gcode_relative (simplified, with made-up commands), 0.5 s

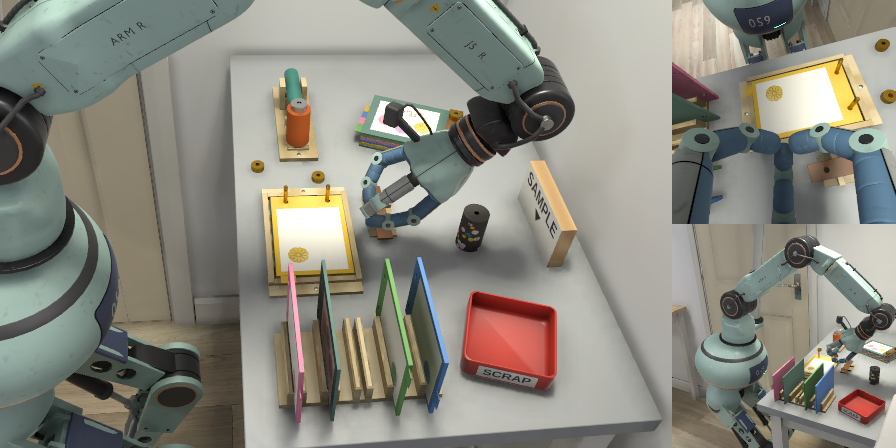R 384 -5 885, -69 4 -72, 52 72 -46, 10, tips 0 -12 132, 11 7 133, -11 6 147. Base. Camera 199 -667 1558, 15 68 -72, 99 -14 7

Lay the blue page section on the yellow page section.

G91 G1 X11.7 Y-64.7 Z43.9 A2.3 B-23.0 C9.7 S9.2
M100 (index) 0.2 -1.0 0.0
M100 (middle) 0.5 0.1 -7.4
